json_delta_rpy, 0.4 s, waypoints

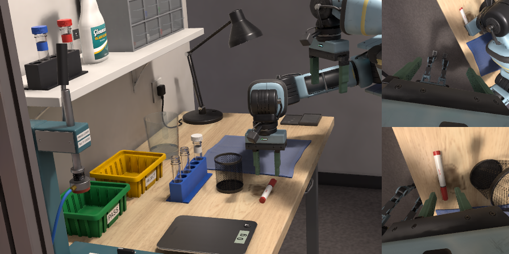R 568 -135 59, 0 1 -100, 75 -66 0, 45. L 431 -30 315, 0 0 -100, 0 -100 0, 110. Camera 1311 1152 702, -35 -88 -32, -91 40 -8

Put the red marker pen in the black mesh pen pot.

{"right": {"position": {"x": 39.1, "y": 42.7, "z": -18.8}, "rotation": {"roll": 0.2, "pitch": 1.3, "yaw": -5.3}}, "left": {"position": {"x": -0.4, "y": -0.1, "z": -0.1}}}
